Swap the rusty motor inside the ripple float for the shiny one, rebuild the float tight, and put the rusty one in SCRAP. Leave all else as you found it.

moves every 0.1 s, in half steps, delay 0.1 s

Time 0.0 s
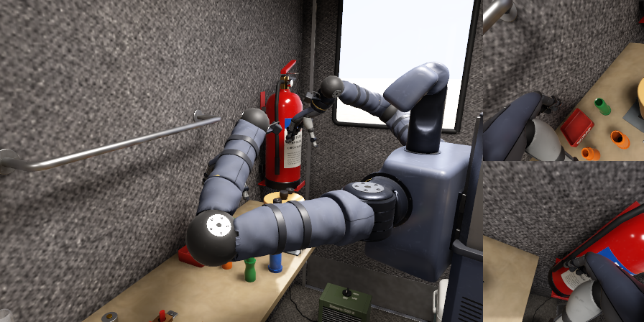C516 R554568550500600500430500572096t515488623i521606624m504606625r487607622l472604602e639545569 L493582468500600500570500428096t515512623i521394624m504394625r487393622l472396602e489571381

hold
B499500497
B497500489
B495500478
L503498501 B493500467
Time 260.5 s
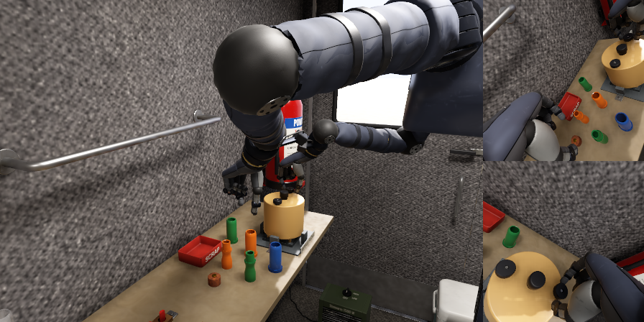C516 R539597510500600501416500554017t514524624i515569625m507543567r490540559l478540554e635561520 L504581441500600500552500415029t515483624i515423625m506456574r490460566l479461560e506502346

R501498502498390501500m499500505r500500504
R501498502498398501500i500501500m499500502r500500504l500500502
R500498500498404501500m500500502r500500502
R498500501496408501500m500500502r500500502e466434553
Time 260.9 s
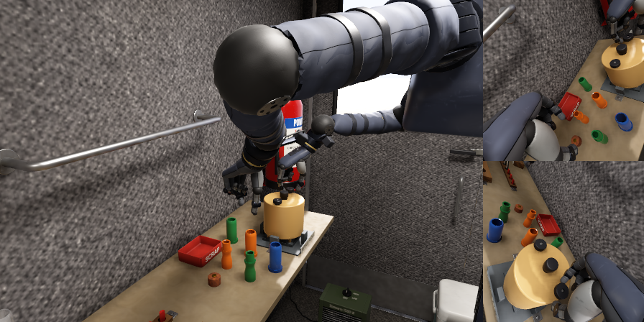C516 R540597510501600501402501479018t514523624i516570625m506543572r490540564l478540557e638546540 L504581441500600500552500415029t515483624i515423625m506456574r490460566l479461560e506502346

R499500503498414501500r500500502l501500502
R497496503498440501500
R498496501498474501500
R500498500498494501500l500500501
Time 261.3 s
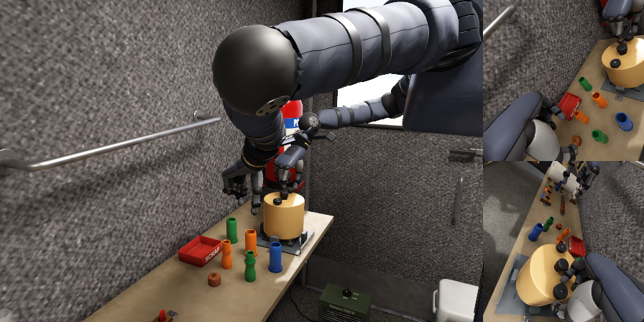C516 R539597510500600501426500433019t514523624i515571625m506543574r490540566l479539559e631536548 L504581441500600500552500415029t515483624i515423625m506456574r490460566l479461560e506502346

hold
R500500500
hold
Rt501504500i500497500
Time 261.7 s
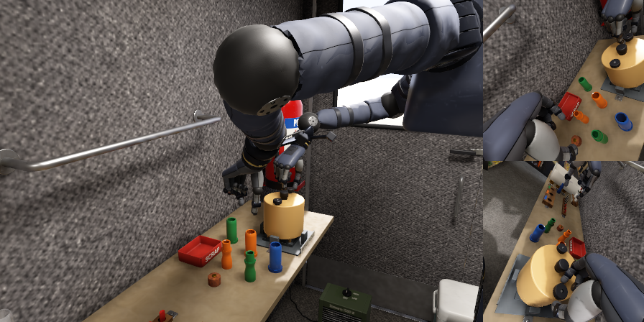C516 R539597510500600500426500432019t514523624i515571625m506543574r490540566l478539559e631536548 L504581441500600500552500415029t515483624i515423625m506456574r490460566l479461560e506502346

hold
Ri500497500
Rt500503500i499496500
R499500498500526500500e517520489
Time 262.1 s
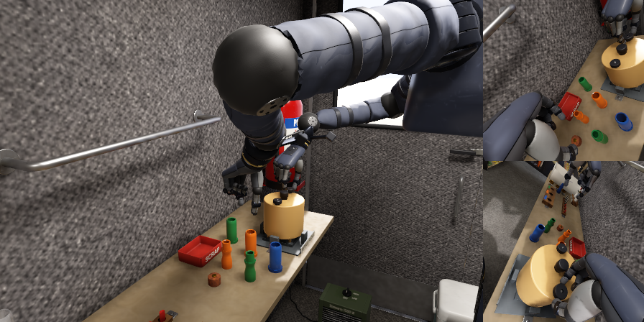C516 R539597510500600500426500432014t515527624i516568625m506543574r490540566l478539559e631536548 L504581441500600500552500415029t515483624i515423625m506456574r490460566l479461560e506502346

R499502498500562500500t500500501i500496500e539544473
R502500499500584500500t501503499i501497499
R502498499500594500500t501509498i501492498m500500498r500500497l501500498
R500498500500598500500t502515496i502486496m500500497
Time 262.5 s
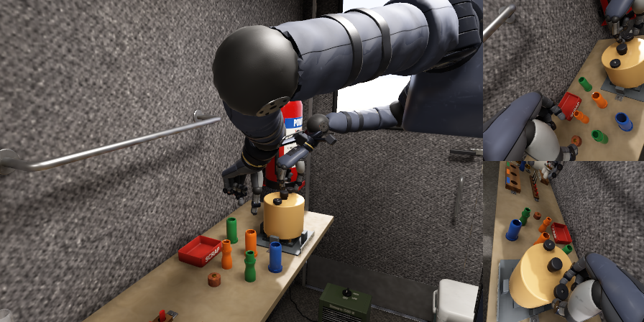C516 R539597510500600500404500472012t515528624i516566625m506543574r490540566l478539559e637543543 L504581441500600500552500415029t515483624i515423625m506456574r490460566l479461560e506502346

R499500503503604501500t501510497i502488496m500500497r500500497l501500497
R497500503503610501500t501510497i502487496m500500497r500500497
R499498504502612499500t501511497i501486496m500500497r500500497l500500498
R501498504502612499500t501513497m500500497r500500497l500500498
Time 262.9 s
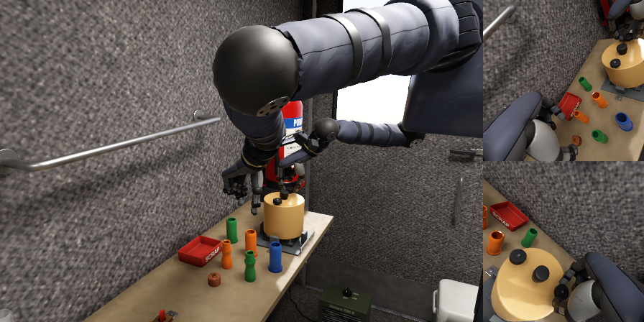C516 R539597510500600499412500548010t515529624i516565625m506543570r490540562l479540556e638557527 L504581441500600500552500415029t515483624i515423625m506456574r490460566l479461560e506502346

R501498502502612499500t501511498i501489497m500500497r500500497l500500498
R500498500502612499500t501512497i502487496m500500497l500501498
R501500502502612499500t501513496m500500497r500501497l500501498e414508406
R503500501501606497500t501509498i501491498e414492429
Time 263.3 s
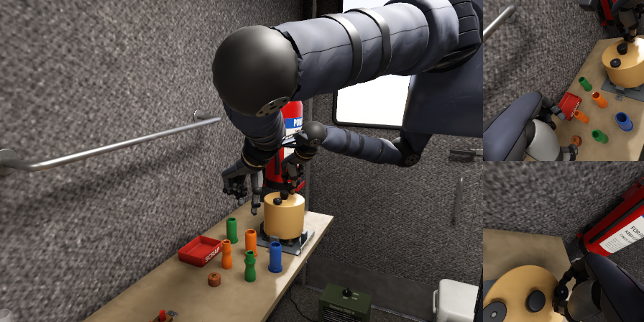C516 R539597510499600499477501597010t515529624i516564625m506543566r490540559l479540553e625567504 L504581441500600500552500415029t515483624i515423625m506456574r490460566l479461560e506502346

R502498499501570497500t500503499i500497499m500500501r500500501l500499500
R502500499502522499500t500499500i500501500l500499501
R503500501500462500500t500498500i500502500e529504534
R503498501500414500500t500497500i500503500
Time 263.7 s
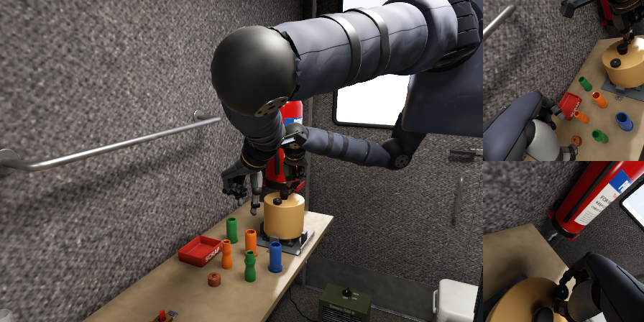C516 R539597510500600500514500599012t515528624i516566625m506543567r490540559l478540553e613566494 L504581441500600500552500415029t515483624i515423625m506456574r490460566l479461560e506502346

R503500501500392500500t500497500
R502500499500386500500i500501500e583482599
R502500499500386500500
R499500498498386501500t500499500m500500501r500500501l500500501
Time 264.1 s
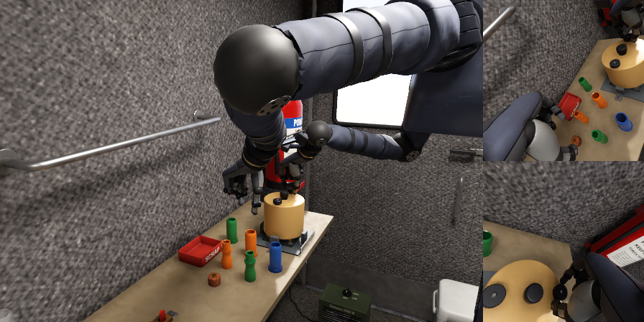C516 R539597510501600501441500580016t516525624i516569625m506543567r490540559l478540554e628565511 L504581441500600500552500415029t515483624i515423625m506456574r490460566l479461560e506502346

R501500497498386501500i500501500m500500504r500500502l500500502e552440607
R501498497498386501500i499501500m500500505l501499503
R502498499498390501500i499501500m500500505r500500502l501499503
R500498500496398501500i499501500m500500502r500500502
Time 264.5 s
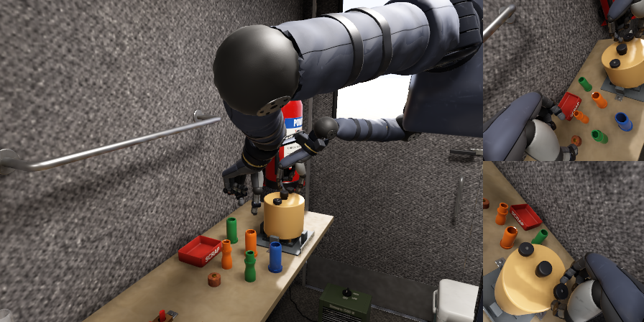C516 R539597510501600501401501510017t515524624i516569625m506543571r490540561l479539556e638553533 L504581441500600500552500415029t515483624i515423625m506456574r490460566l479461560e506502346

R500498500496404501500m500500502r500500502l500500502
R498496501496408501500r500500502
R499496503499418503500t500504500i500496500m500501502r500500503l500500502e459452532
R498496501499450503500
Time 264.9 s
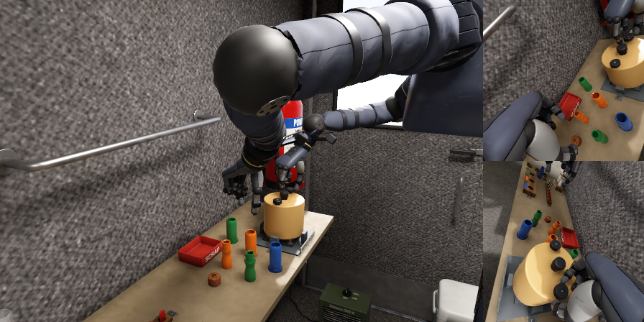C516 R539597510501600501417501444018t515524624i515570625m506543573r491540564l479539558e634539546 L504581441500600500552500415029t515483624i515423625m506456574r490460566l479461560e506502346

R500498500498482501500i500495500
Rt499500500i500496500
R499498498498508501500t500503499i500496499m500500499
R499498498498540501500t500509498i501491497m500500497r500500497l500501498e529532481
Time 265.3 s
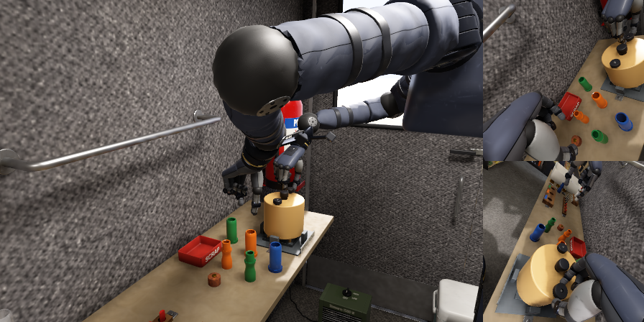C516 R539597510500600500426500433013t515527624i515566626m506544574r491540566l479539560e631536548 L504581441500600500552500415029t515483624i515423625m506456574r490460566l479461560e506502346

R502500499500572500500t501515496i502486496l501500497e545550466
R502500499502590499500t502515496i502488496m500500497l501501497
R502498499500596500500t503515496i502487496m500500497r500500497l501501497
R500498500501600502500i502486496m500500497
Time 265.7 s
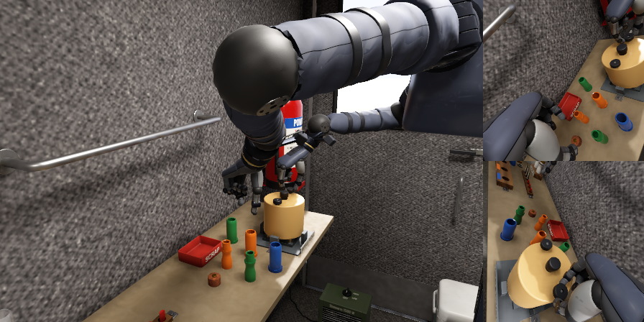C516 R539597510501600500402501479011t514529624i516565625m507544571r491540563l479539557e637544542 L504581441500600500552500415029t515483624i515423625m506456574r490460566l479461560e506502346

R499498498503606501500m500500497r499500497l500500498
R499498498503612501500t504514496m500500497r499500497l500500498
R498498501500614500500
R498498501500614500500m500500497r500501497l500501498
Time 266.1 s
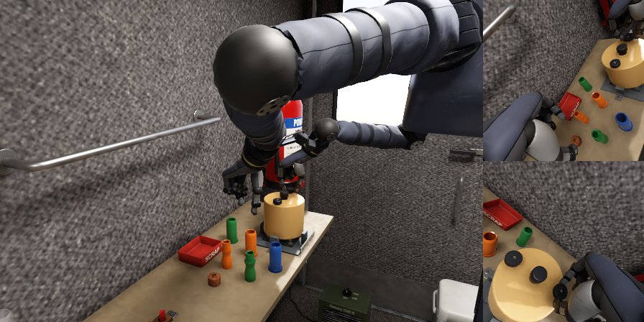C516 R539597510500600500416500555011t514529624i516564625m507544567r490540559l479540554e638558525 L504581441500600500552500415029t515483624i515423625m506456574r490460566l479461560e506502346

R497498499502614499500
R499498498502612499500i502487496m500500497l500501498e417520401
R499498498502612499500
R499498498502596499500t502509498i501492498e420492438
